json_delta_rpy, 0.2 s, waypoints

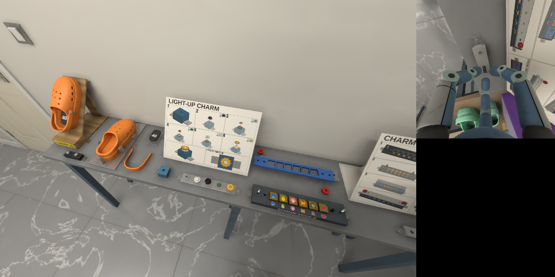R 396 -463 105, 13 -14 -98, 74 -65 19, 17, tips 0 -17 147, 14 8 146, -14 8 147. Base. Camera 47 230 730, 63 17 -76, 26 -97 0

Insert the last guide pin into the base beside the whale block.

{"arm": {"position": {"x": -0.5, "y": -36.6, "z": -18.2}, "rotation": {"roll": 7.0, "pitch": 6.0, "yaw": -6.1}, "thumb": {"thumb_x": 0.0, "thumb_y": -0.2, "thumb_z": 0.1}, "index": {"index_x": 0.2, "index_y": 0.0, "index_z": 0.0}, "middle": {"middle_x": 0.5, "middle_y": -0.4, "middle_z": -0.4}}, "base": {"forward": 0.0, "left": -0.2, "turn_left": 0.0}}
